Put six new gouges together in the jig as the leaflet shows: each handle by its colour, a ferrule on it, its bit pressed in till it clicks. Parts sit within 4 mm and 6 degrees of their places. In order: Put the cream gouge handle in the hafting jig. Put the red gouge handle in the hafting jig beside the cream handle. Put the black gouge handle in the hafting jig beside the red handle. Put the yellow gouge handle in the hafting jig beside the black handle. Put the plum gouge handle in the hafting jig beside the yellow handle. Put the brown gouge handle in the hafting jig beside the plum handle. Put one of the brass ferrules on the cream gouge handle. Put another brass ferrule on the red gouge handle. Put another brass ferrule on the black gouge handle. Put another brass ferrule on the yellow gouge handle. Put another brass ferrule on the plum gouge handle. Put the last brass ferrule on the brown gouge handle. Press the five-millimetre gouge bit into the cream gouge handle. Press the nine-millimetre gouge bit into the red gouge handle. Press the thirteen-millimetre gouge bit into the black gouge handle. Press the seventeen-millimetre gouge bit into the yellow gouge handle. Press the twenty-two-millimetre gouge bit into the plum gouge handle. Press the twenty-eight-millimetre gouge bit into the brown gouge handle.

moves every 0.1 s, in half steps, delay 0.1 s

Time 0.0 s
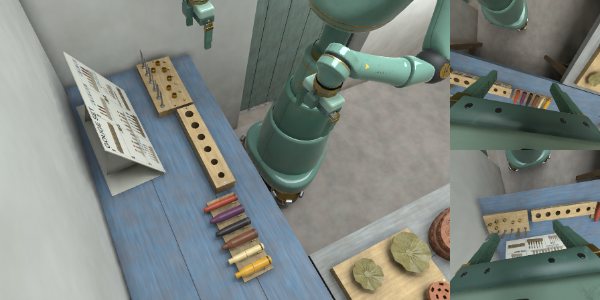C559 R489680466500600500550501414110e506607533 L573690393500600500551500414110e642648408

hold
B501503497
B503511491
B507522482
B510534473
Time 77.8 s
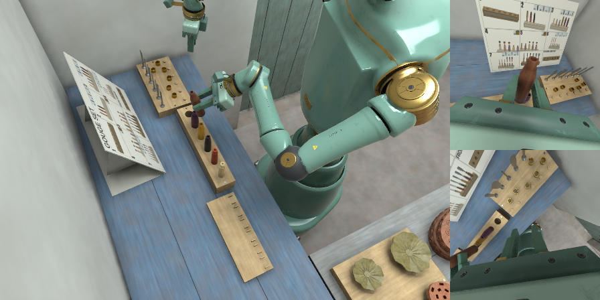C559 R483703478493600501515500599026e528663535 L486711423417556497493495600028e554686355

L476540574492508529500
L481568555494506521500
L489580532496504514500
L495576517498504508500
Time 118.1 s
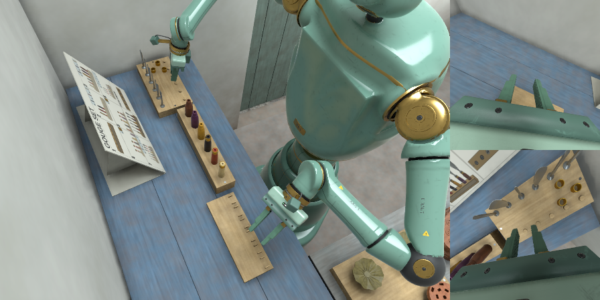C559 R464738477480598498490500599026e520661530 L532715315439560448435500576036e616681291

R462532580
R467528571
R476520555
R485514535
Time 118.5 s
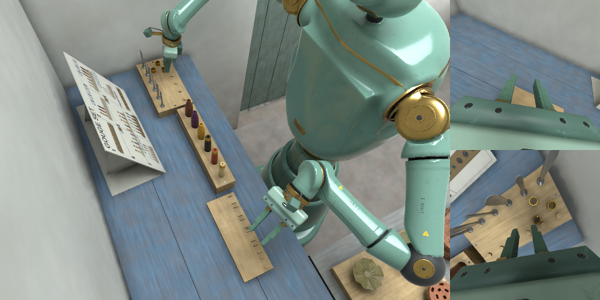C559 R455745495480598498490500599026e521660531 L532715315439560448435500576036e616681292

R492506518
R496502507
hold
hold
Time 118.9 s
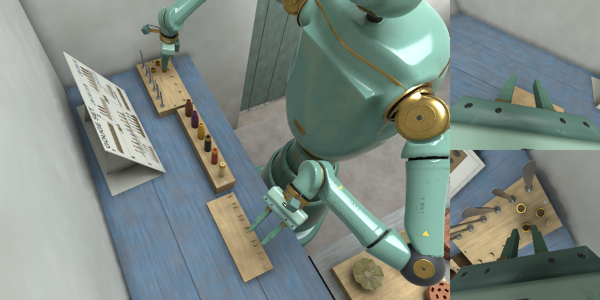C559 R453747500480598498490500599026e521660531 L532715315439560448435500576036e616681292

hold
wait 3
R500514500
R497528501
R499532502
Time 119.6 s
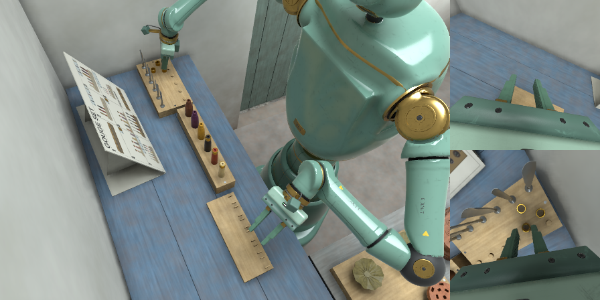C559 R453748500480598498490500599026e521661531 L532715315439560448435500576036e616681292

R499526502
R500516500
hold
hold
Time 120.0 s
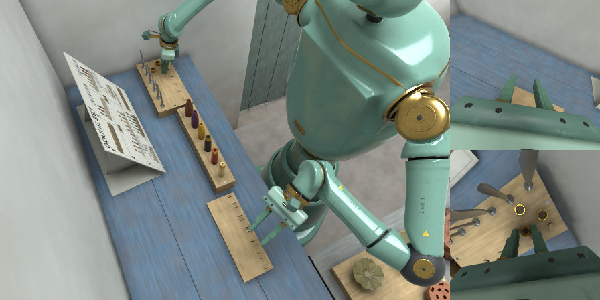C559 R453753500480598498490500599026e521665529 L532715315439560448435500576036e616682292

R502500501500500500474
hold
hold
hold
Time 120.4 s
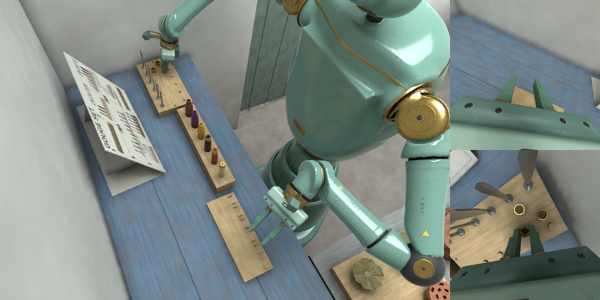C559 R453753500480598498490500599018e521665529 L532715315439560448435500576036e616681292

R500496500
R500484500
R502470497
R512456475
R525450448
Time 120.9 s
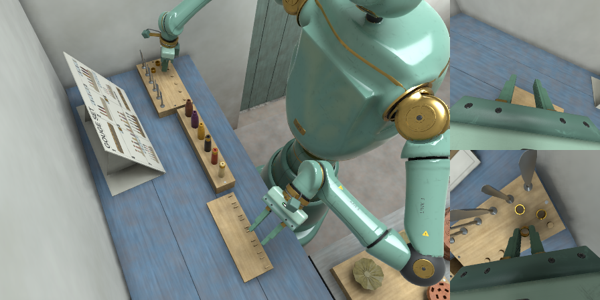C559 R453750500480598498490500599018e521663530 L532715315439560448435500576036e616682292

R536454428
R543464416
R545470413
R544472410
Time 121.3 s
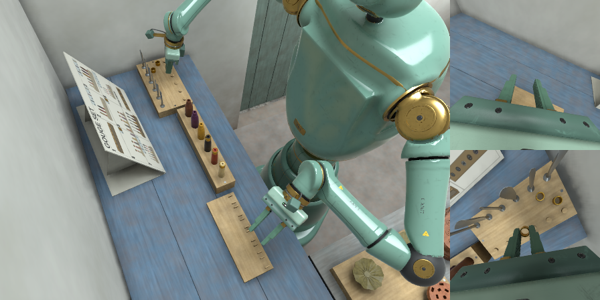C559 R460741486479598498490500599018e521659531 L532715315439560448435500576036e616682292

R544472410
R546472411
R546470411
R544470410
